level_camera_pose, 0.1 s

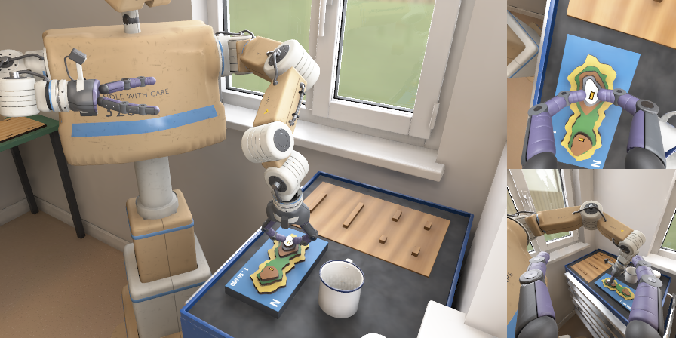R -206 255 763, 97 7 25, 24 8 -97, 126, tips 0 -74 146, 0 74 147. L 81 599 728, 8 95 29, 96 0 -26, 14, tips 0 16 130, 0 -15 131. Base. Camera 649, 0 49 87, 100 0 0
R449564441597507525524508403126t500500500i500500500 L520650432508595529596500474014t500500500i500500500 B500500500

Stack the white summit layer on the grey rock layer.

L520650432508595529596500474021t500504500i500496500
